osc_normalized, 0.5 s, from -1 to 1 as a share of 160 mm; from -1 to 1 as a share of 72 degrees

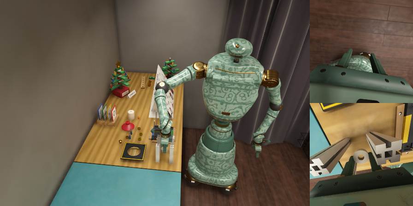R 530 -371 857, 1 1 -100, -99 -15 -1, 41. L 24 339 496, -5 19 -98, 100 2 -4, 54. Base. Camera 1574 -150 1954, -80 -22 -56, -27 96 0

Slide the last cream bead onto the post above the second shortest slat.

[-0.010, 0.001, 0.622, -0.002, 0.003, 0.009, 0.43, 0.000, 0.000, 0.000, 0.000, 0.000, 0.000, 0.02, 0.000, 0.000, 0.000]
